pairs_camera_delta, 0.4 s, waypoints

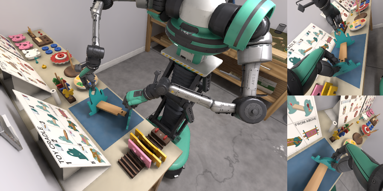R -271 -38 845, 18 79 58, -88 -14 46, 5, tips 15 36 124, 24 56 126, 6 56 126, -10 43 56, -22 42 51. L -59 53 800, -19 62 76, 98 18 10, 4, tips 15 -36 125, 24 -55 126, 7 -57 125, -10 -43 56, -22 -42 50. Base. Camera 747, 6 -69 -72

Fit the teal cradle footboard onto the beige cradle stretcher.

R: position x=+0 y=+1 z=+1 rotation rx=+0.0 ry=+0.0 rz=-0.1 grip=-5 thumb thumb_x=+1 thumb_y=+12 thumb_z=-4 index index_x=-1 index_y=-6 index_z=-2 middle middle_x=+0 middle_y=-5 middle_z=-3 ring ring_x=+0 ring_y=+0 ring_z=+0 little little_x=+1 little_y=+0 little_z=+0 | L: position x=-15 y=-5 z=-1 rotation rx=+0.9 ry=-3.9 rz=-2.7 grip=-4 thumb thumb_x=+2 thumb_y=-13 thumb_z=-4 index index_x=-2 index_y=+7 index_z=-3 middle middle_x=-1 middle_y=+5 middle_z=-3 ring ring_x=+0 ring_y=+0 ring_z=+0 little little_x=+1 little_y=+0 little_z=+0 | base forward=+0 left=+0 turn_left=+0.0
